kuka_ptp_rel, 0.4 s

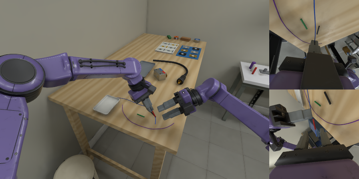R joints 87 20 92 59 120 93 -12, 555 32 96, -37 79 -49, 6 -50 -86, 40. L joints 125 24 43 80 -9 -66 88, 588 96 72, 3 -42 -91, 71 -63 32, 1. Torso joints 601. Camera 133 26 531, 76 23 -61, 30 -96 0

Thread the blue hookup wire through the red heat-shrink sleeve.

R: PTP_REL {A1 4.77, A2 8.32, A3 0.15, A4 3.46, A5 -0.93, A6 8.26, A7 -2.39}
L: PTP_REL {A1 -6.00, A2 -10.40, A3 -3.61, A4 -18.16, A5 5.37, A6 -7.31, A7 10.80}
L: GRIP(2.7)
